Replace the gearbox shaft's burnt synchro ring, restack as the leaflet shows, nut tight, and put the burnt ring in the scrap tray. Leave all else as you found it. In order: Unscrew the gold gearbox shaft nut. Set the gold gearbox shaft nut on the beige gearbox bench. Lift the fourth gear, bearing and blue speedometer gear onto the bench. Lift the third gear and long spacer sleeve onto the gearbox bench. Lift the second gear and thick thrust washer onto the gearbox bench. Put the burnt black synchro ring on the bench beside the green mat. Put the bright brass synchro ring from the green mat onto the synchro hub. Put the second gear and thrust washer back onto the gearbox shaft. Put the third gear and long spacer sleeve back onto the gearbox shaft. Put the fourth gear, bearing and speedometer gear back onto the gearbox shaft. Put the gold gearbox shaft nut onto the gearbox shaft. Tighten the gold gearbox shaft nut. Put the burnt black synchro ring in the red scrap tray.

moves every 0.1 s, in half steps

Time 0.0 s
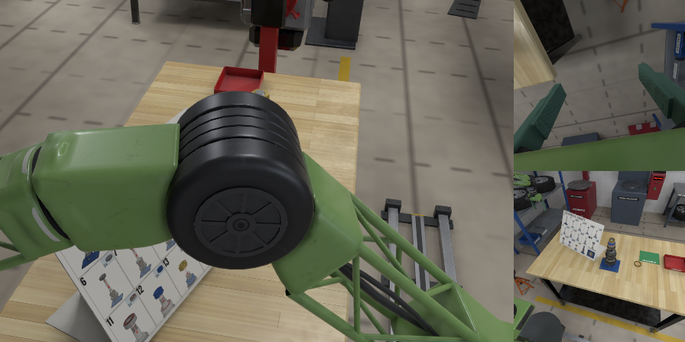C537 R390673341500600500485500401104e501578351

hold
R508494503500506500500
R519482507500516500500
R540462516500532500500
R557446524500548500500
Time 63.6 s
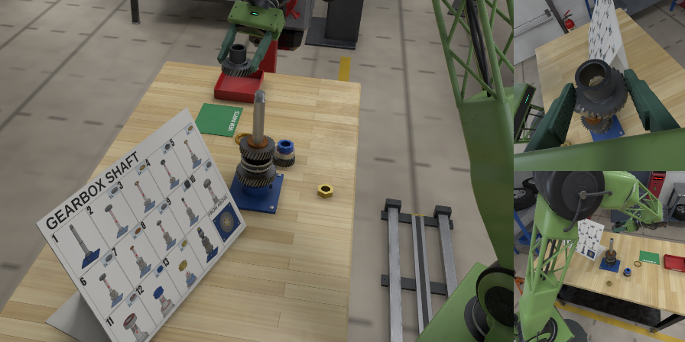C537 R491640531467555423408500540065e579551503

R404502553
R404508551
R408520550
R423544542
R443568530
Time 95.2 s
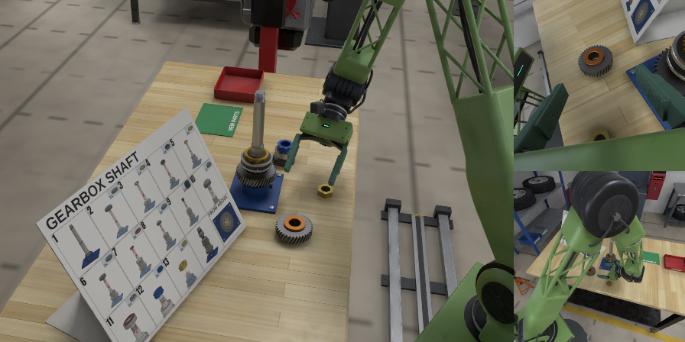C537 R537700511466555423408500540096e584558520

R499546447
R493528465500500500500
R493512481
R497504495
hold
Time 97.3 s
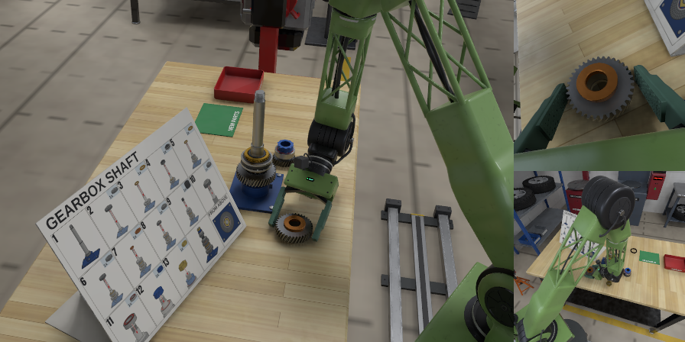C537 R528717487466554423408500540087e562569521

R500500500500500500460
R500500500500500500460
R500500500500500500490
R500500500500500500490
R500500500500500500490
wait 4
R500486500
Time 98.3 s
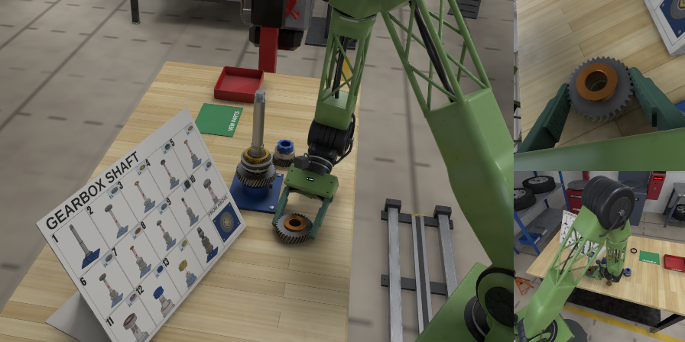C537 R528717487466554423408500540077e562569521

R500470500
R500450500
R500432502
R500414502
R502400500
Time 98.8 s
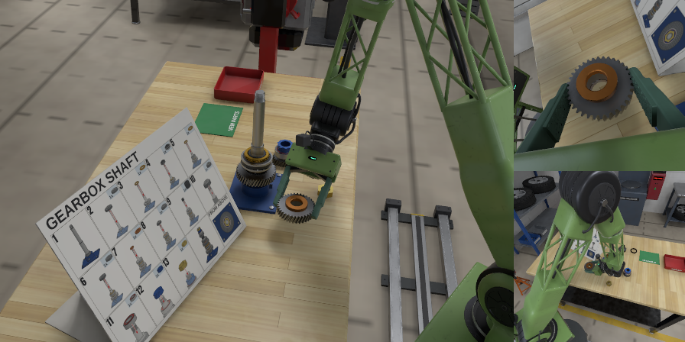C537 R528701487466555423408500540077e571558510

R500396500
R500394500
R500394498
R500394500
R500394500
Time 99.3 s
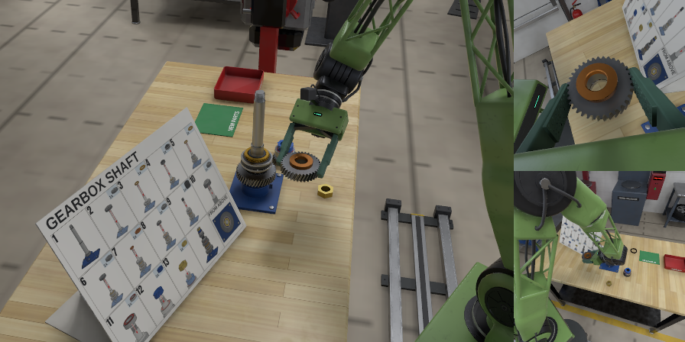C537 R528673487467555423408500540077e590542489

R500394500
R500394500
R497398506
R489408519
R479422533
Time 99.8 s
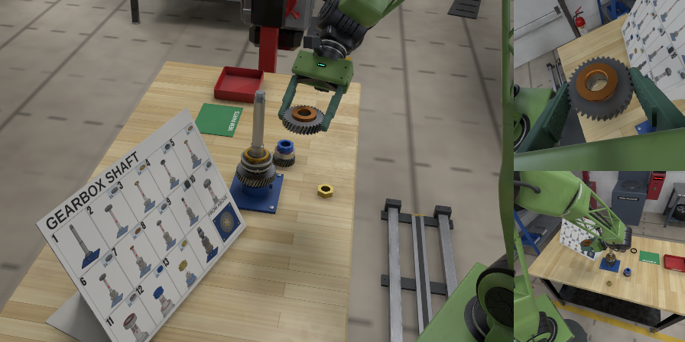C537 R527646489467555424408500540077e604535473

R466444554
R456466571
R448484584
R447494588
R447498588
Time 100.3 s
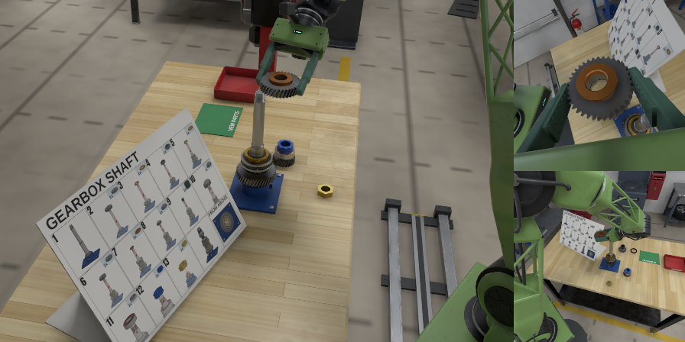C537 R514640510467555423408500540077e597539483

R450500582
R459510565
R471520546
R484526526
R494526511
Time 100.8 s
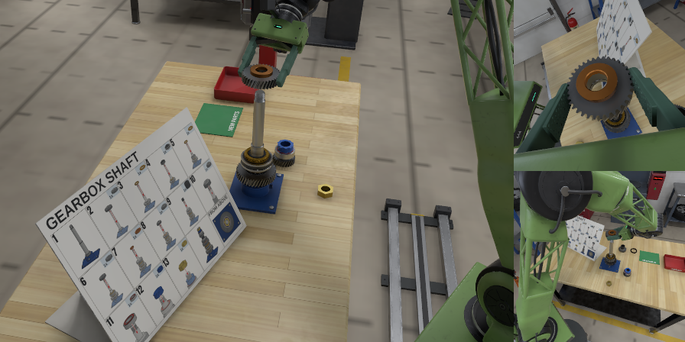C537 R506645523467555423408500540077e588545496

R500516502
R500506500
hold
hold
R502508500
